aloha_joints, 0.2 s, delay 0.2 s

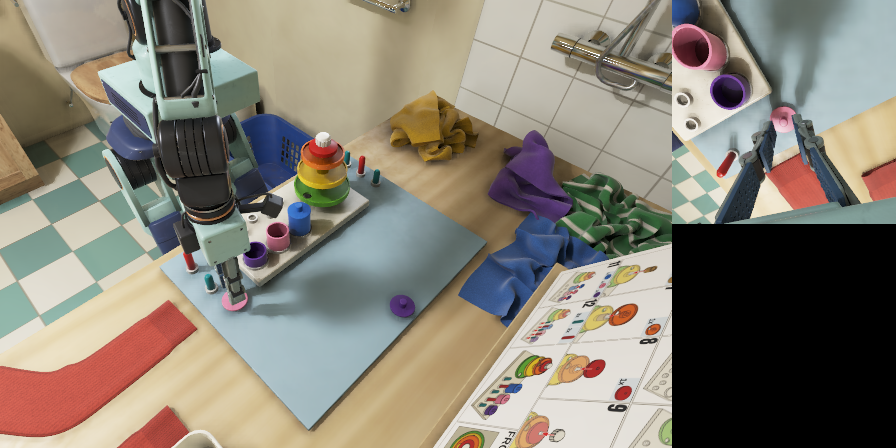R joints 13 35 -12 108 12 39 70, 464 -184 61, 0 1 -100, 97 -23 -1, 26. Torso joints 364. Base. Camera 839 -351 634, -46 50 -74, 70 71 4
[0.235, 0.610, -0.213, 1.883, 0.204, 0.676, 1.227, 0.19, 0.364, 0.000, 0.000, 0.000]

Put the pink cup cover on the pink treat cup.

[0.245, 0.653, -0.201, 1.889, 0.219, 0.625, 1.213, 0.19, 0.364, 0.000, 0.000, 0.000]
